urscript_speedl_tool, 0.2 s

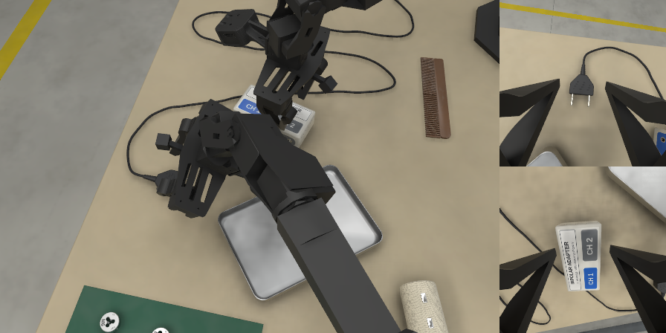R 53 547 426, -1 100 1, -50 0 -87, 66. L -120 553 319, -57 79 23, 24 -11 96, 56. Camera 611, -1 86 51, 100 2 0

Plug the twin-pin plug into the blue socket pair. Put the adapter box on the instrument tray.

speedl(in_tool([0.000, 0.000, 0.000, 0.00, 0.00, 0.00]), a=5) # right
rq_move(0) # right
speedl(in_tool([-0.003, 0.018, 0.060, -0.05, 0.12, 0.24]), a=5) # left
rq_move(37) # left
